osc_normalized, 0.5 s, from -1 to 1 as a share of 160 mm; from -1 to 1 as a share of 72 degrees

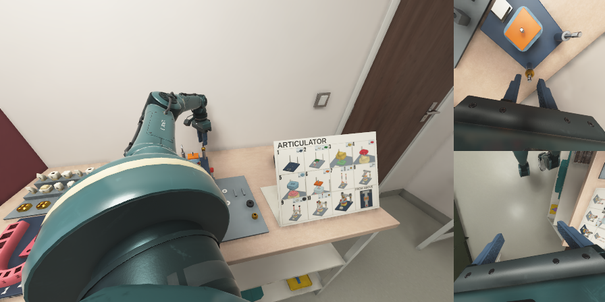R 389 -148 372, 0 0 -100, 0 100 0, 110. L 319 753 125, 0 0 -100, -19 98 0, 34. Base. Head 60 32. Camera 74 77 512, 42 73 -53, 86 -50 0

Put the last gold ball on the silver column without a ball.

[0.000, 0.000, 0.000, 0.000, 0.000, 0.000, -1.00, 0.010, -0.396, 0.177, -0.005, 0.002, 0.000, 0.34, 0.000, 0.000, 0.000, 0.000, 0.000]
